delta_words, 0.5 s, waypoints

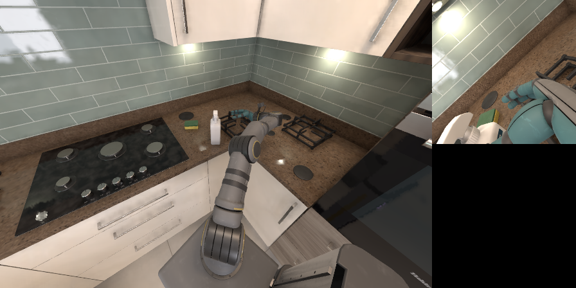R 97 422 688, -99 15 0, 3 24 97, 74, tips 13 -4 105, 18 83 106, 3 83 105. Base. Head -47 43. Camera 620, 0 68 73, 100 0 0

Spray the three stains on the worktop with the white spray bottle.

R left 62 down 9 near 2 tipaway 0 close 1t500500500i500500500m500500499 B500500500 E501500
